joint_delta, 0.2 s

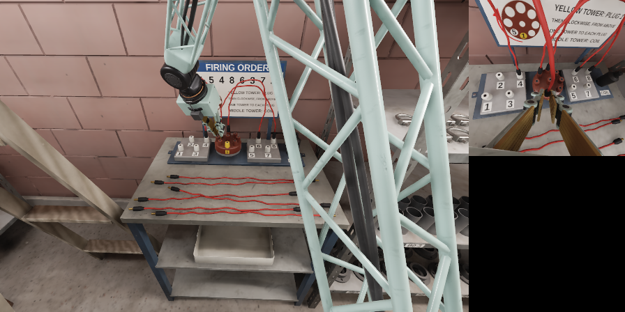R joints -18 25 109 -46 38 82, 819 104 182, 40 -33 -85, -49 -86 10, 15. Torso joints 28. Base. Head -12 37. Camera 65 192 612, 78 -17 -60, -21 -98 0

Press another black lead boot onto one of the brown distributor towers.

R493520462531510553485 B500500500 E500500
